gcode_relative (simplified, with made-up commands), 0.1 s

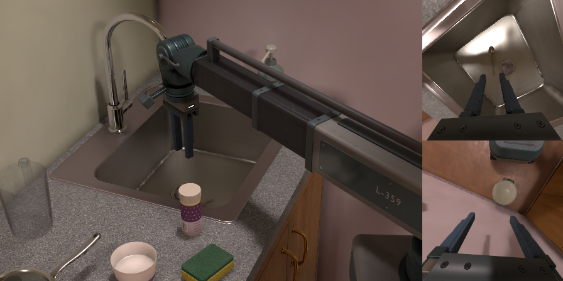R 591 -170 841, 0 -1 -100, 0 100 -1, 80. L 569 622 840, 1 0 -100, 73 69 0, 30. Camera -619 431 1617, 84 9 -53, 9 -100 -3

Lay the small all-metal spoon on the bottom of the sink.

M2
